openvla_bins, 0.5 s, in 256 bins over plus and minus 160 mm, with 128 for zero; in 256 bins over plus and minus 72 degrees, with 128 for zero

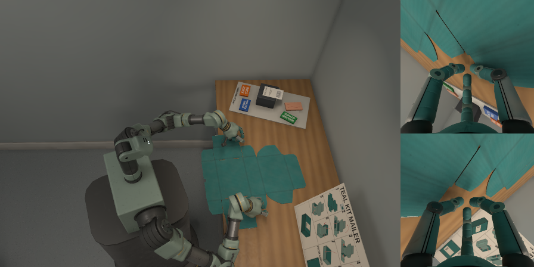R 299 366 1529, 59 30 75, 75 -55 -37, 13, tips 0 -16 148, 12 7 146, -12 7 146. L 230 31 1783, 61 44 65, -79 36 50, 12, tips 0 14 147, 12 -7 147, -12 -7 147. Base. Camera 2356, 0 -57 -82

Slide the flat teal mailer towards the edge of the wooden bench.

118 139 138 128 128 128 22 128 128 128 128 128 128 128 128 128 128 128 129 128 124 122 23 128 128 127 128 128 128 128 128 128 128 128 128
